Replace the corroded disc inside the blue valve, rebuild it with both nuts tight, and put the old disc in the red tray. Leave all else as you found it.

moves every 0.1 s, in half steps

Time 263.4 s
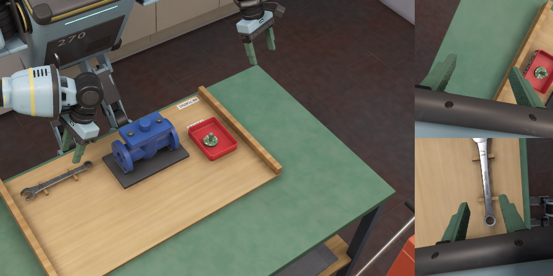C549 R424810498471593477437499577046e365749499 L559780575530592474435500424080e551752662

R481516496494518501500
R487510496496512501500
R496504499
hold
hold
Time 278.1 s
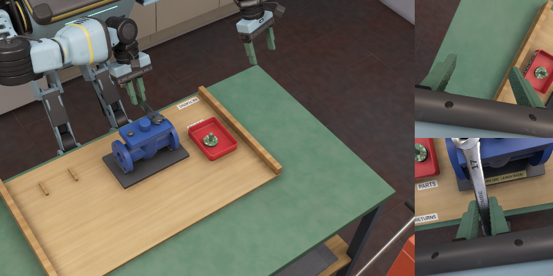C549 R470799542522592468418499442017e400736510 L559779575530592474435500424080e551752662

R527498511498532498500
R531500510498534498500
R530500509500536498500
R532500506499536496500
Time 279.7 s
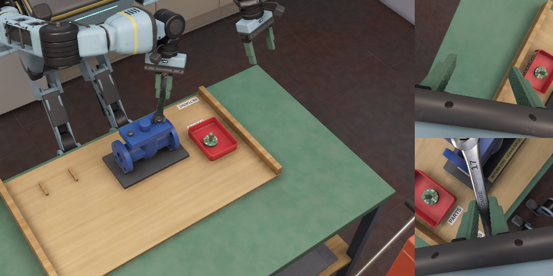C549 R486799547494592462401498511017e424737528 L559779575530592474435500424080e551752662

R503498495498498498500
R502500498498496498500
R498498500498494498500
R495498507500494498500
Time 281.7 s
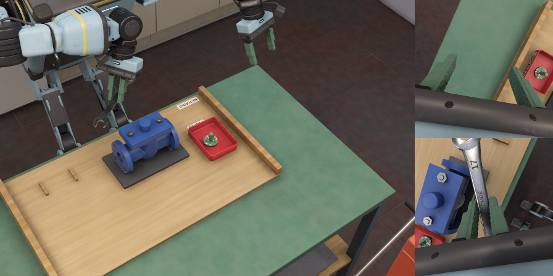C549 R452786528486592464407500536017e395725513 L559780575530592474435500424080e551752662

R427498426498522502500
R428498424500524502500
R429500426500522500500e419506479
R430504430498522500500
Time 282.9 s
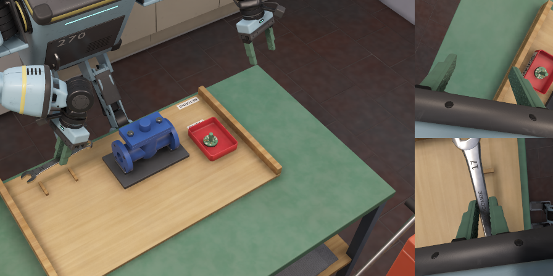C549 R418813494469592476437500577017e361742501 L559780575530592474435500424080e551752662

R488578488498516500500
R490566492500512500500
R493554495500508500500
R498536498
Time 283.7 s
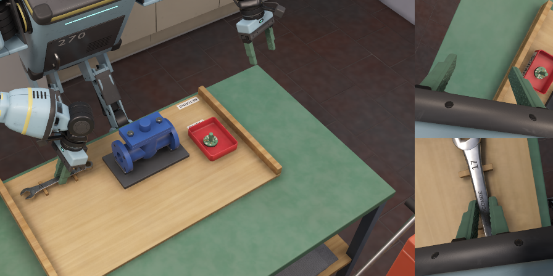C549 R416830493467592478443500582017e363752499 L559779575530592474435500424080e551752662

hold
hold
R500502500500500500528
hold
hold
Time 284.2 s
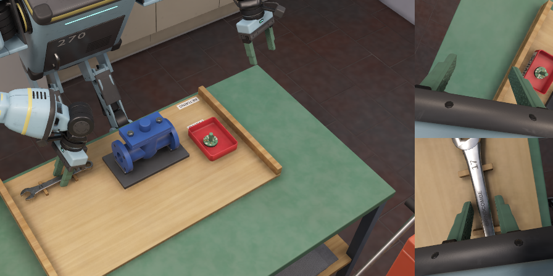C549 R416830493468592478443500582041e362752498 L559780575530592474435500424080e551752662

hold
R500492500
R502482502
R505470503500496498500
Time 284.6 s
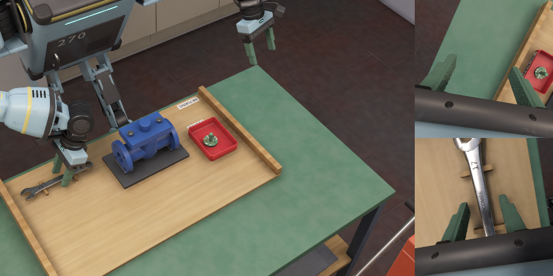C549 R416828493468592478443500582045e362751499 L559780575530592474435500424080e551752662

R503460506500492498500
R501452506497486496535
R499444506497478494500
R497440507497474493500
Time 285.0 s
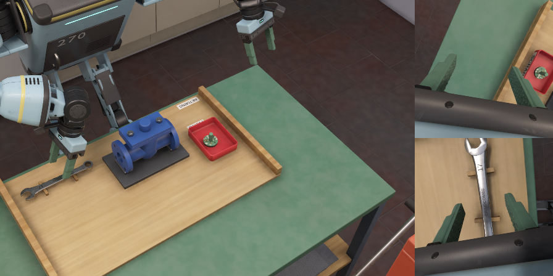C549 R417818494473592473434503575069e358746500 L559780575530592474435500424080e551752662

R496440509494470491500
R494438509494466489500
R493438507496464489500
R495442507496466491500
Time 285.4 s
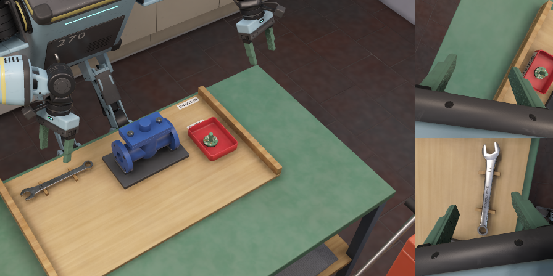C549 R416804496489593464418512556080e347742503 L559780575530592474435500424080e551752662

R497448507494470491500e458484516
R497456507495476493500e464484515
R497464507497480494500
R499476504499486496500
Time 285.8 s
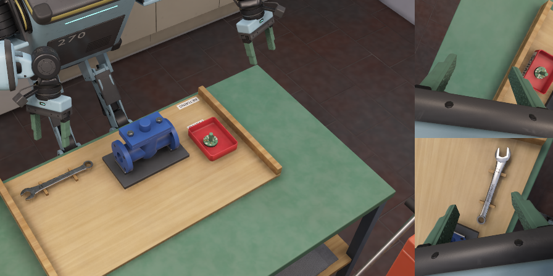C549 R415795497501591460410518540080e338739506 L559780575530592474435500424080e551752662

hold
R500498498
hold
hold
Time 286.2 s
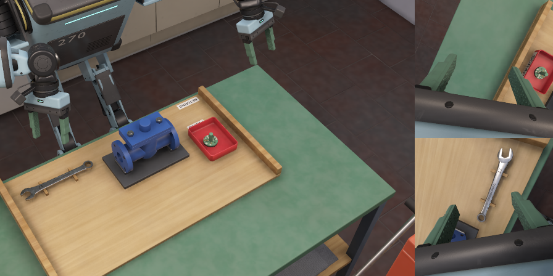C549 R415792497504591460409520536080e337739506 L559780575530592474435500424080e551752662

hold
hold
hold
hold
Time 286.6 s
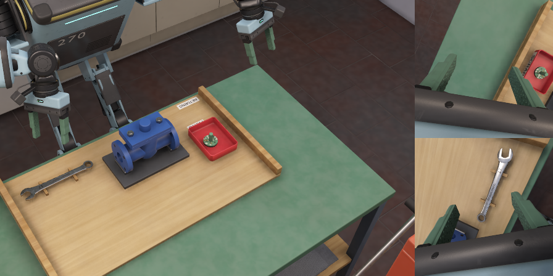C549 R415792497504591460409520536080e337739506 L559780575530592474435500424080e551752662

hold
hold
hold
hold
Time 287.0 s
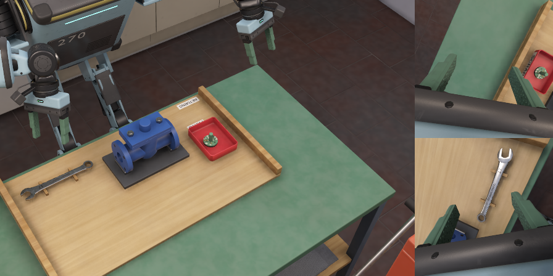C549 R415792497504591460409520536080e337739506 L559780575530592474435500424080e551752662

done
